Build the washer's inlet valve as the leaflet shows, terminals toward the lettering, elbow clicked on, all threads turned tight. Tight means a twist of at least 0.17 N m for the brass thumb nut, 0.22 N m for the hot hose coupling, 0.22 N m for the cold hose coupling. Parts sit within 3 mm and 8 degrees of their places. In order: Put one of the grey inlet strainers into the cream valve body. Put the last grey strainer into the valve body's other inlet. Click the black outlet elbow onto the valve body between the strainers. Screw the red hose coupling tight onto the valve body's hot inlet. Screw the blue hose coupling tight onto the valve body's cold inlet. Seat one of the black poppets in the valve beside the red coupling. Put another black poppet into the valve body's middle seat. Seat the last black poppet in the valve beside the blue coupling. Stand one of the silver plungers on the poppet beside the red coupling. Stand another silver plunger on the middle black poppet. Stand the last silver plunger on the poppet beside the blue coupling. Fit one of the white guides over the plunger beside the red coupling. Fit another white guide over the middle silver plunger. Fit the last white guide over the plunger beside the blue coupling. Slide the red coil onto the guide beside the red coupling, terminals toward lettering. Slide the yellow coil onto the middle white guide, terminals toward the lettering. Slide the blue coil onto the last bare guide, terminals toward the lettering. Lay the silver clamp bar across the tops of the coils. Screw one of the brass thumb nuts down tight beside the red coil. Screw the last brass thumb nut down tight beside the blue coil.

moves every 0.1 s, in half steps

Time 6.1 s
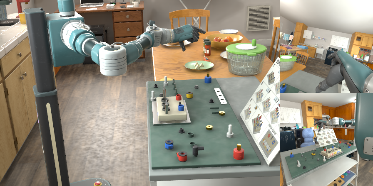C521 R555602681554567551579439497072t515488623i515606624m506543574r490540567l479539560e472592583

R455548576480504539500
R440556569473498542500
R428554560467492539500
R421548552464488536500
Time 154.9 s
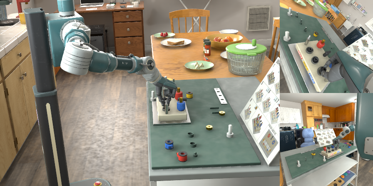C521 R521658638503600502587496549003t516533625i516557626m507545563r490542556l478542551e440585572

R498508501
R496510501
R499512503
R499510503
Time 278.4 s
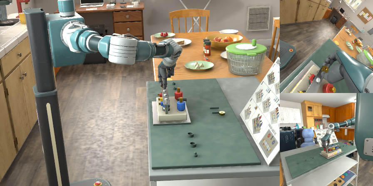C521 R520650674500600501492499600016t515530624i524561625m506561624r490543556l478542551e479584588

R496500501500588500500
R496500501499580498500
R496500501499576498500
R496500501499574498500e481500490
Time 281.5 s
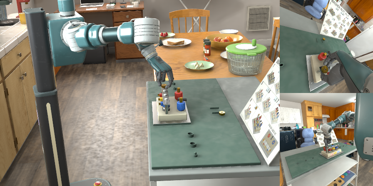C521 R520651674499600500581501441031t515523624i524568625m506569625r490540559l478540553e500574611

R497498503502386499500l501499506
R496498499502388499500r500500502
R496496501501392497500r500500502
R496496501501400497500r500500502
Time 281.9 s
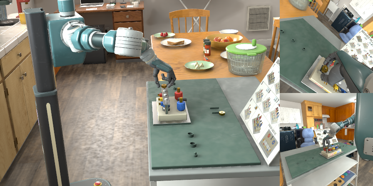C521 R520650674499600500598501517031t515524624i524569625m506569625r490541563l479539559e482579590

R498498501502408499500r500500502
R498500501502416499500r500500502
R501500502502424499500r500500502
R500498500503428501500
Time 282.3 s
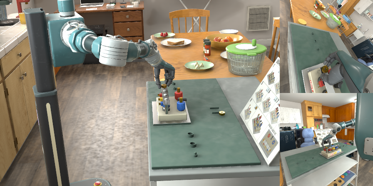C521 R520650674500600500570500571031t515524624i524570625m506569625r490540565l479539559e471584582

R500498500503428501500
R498498501502428499500
R498498501500428500500
R498498501500424500500e529506515
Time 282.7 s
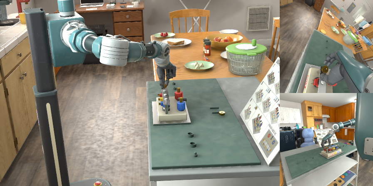C521 R520650674500600500526500597031t515524624i524570625m506569625r490540566l479539559e473583583

R499498503502414499500
R496500501502406499500
R499498503500398500500
R496500501500392500500
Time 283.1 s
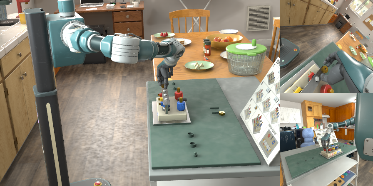C521 R520650674501600500461500592031t515524624i524570625m506569625r490540566l479539559e483583591

R496498501500388500500
R498498501500388500500
R498500501498388501500
R498500501497386499500e556486578
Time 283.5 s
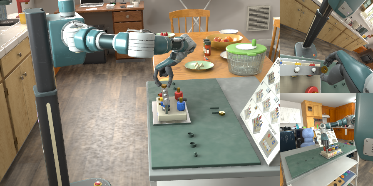C521 R520650674500600502407499536031t515524624i524570625m506569625r490540566l479539559e497584606

R497500499497386499500
R499498498497388499500e536484565
R499500498497388499500
R500498500497386497500e521484548
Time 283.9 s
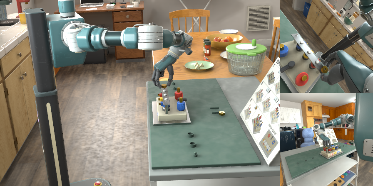C521 R520650674499600502410500457031t515524624i524570625m506569625r490540566l479539559e505581619

R500498500497386497500
R501498502499394498500e510464533
R498500501499432498500
R498498501
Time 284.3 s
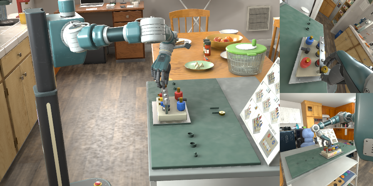C521 R520650674500600501458501409031t515524624i524570625m506569625r490540566l479539559e508575625

hold
hold
R498500501t500503500i500499500m500498500
R496502501t500506500i500496500m500496500
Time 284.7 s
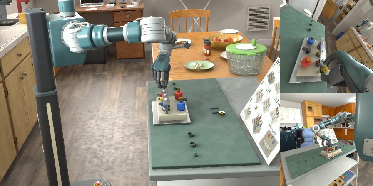C521 R520650674500600501459501409030t515524624i524569625m506569625r490540566l479539559e508576625

Rm500496500
Rt500505500i500496500m500496500
Rt500500499i500496500m500496500
Ri500496500m500496500
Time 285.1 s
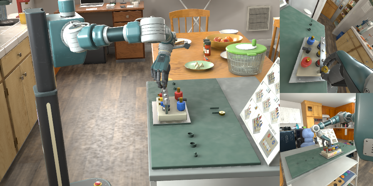C521 R520651674500600501459501409021t515528625i524564625m506564625r490540566l479539559e508576625

Ri500496500m500496500
R498500501500506500500i500496500m500498500
R498500501500544500500t500499500i500496500m500501500e500506494
R499498503500586500500t501504500i500499500m500498499
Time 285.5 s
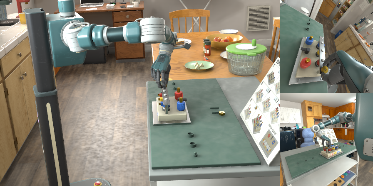C521 R520651674500600501448501414020t515526624i524561625m506562625r490540566l479539559e508576625

R498500501500608500500t501512497i499496498m500494497r500500498l500501498e490512474
R496500501500612500500t502519495i498492497m500489496r500500497l500500497
R496498501500612500500t502520493i498491496m500488495e475510448
R496498501502612499500t502520494i498491497m499487495r500500497l501500497
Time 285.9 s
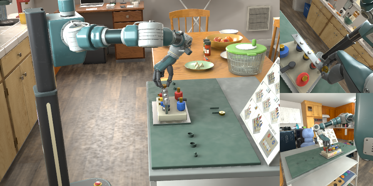C521 R520651674500600500403500477016t515530623i523559625m507562625r490540563l479539557e504579617

R496498501500612500500t501517495m499488496r500500497e460512430
R497498503500612500500t501519494m499487495l501501498
R497500503500610500500i499491497r500500497l500500498e446506426
R499500503501610497500l500500498
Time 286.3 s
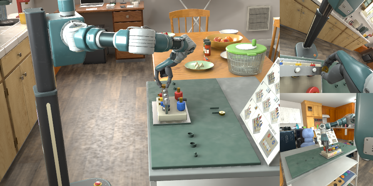C521 R520651674500600500416500555016t516530624i523559625m506562626r490540560l479540554e495581603

R498498501501612497500t500517494i499492497m500489495r500501497l500500498
R498498501502612499500t501520494i498491497m500488495l500501498e423510428
R498500501500604500500
R498500501500596500500m499487494r499501499l500501499
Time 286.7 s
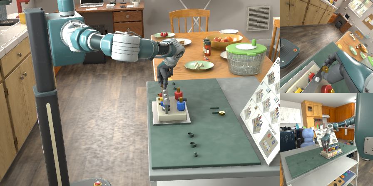C521 R520650674500600500480500598015t516530624i523559625m507562626r491541557l479540552e480582588

R498500501499590498500r499501499l500501499
R498500501499582498500
R498500501499576498500
R498500501500574500500
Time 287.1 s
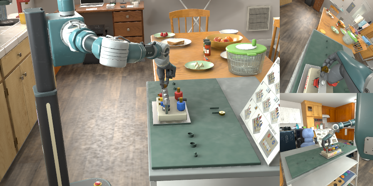C521 R520650674500600501539499592015t516530624i523560625m506562626r490542556l478541551e471585582

R498500501500574500500t499517494i499492497m500488495r500501499l500501500
R498500501498576501500t500519493i499491497m500487494
R498500501498580501500
R498500501500586500500t500519493
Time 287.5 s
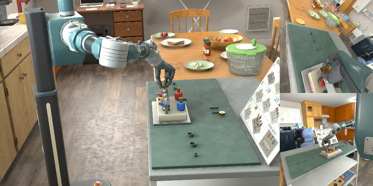C521 R520651674499600501581500559015t516531624i524559625m507562626r490543556l478542551e472585583

R498500501499590498500
R498500501497600499500
R498500501498608501500e595490580
R497500499500612500500
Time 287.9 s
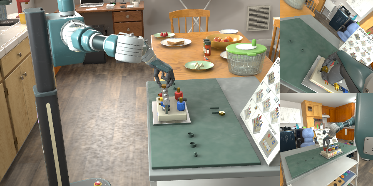C521 R520651674500600501600500492015t515530624i524559625m507562626r490543556l478542551e488584595

R497500499498614501500e585498599
R497500499498614501500
R496498499498612501500e555494588
R496500499499612503500e543466578
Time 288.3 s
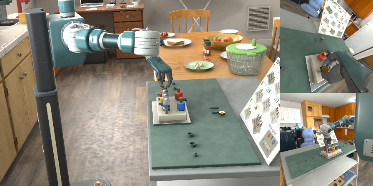C521 R520651674500600501563501422015t515530624i524559625m507562625r490543556l478542551e503584614

R496498499498602501500e531444568
R496498501498564501500
R496498501500524500500e504484511
hold
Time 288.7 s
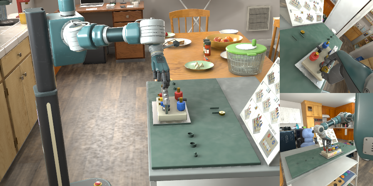C521 R520651674500600500519500402015t515530624i524559625m507562625r490543556l478542551e507576623

hold
Rt500514496i499495498m499491496
Rt500504499i500499499m500497499
Rt500499500i500501500m500501500
R496498501500492500500t500499500i500501500m500501500
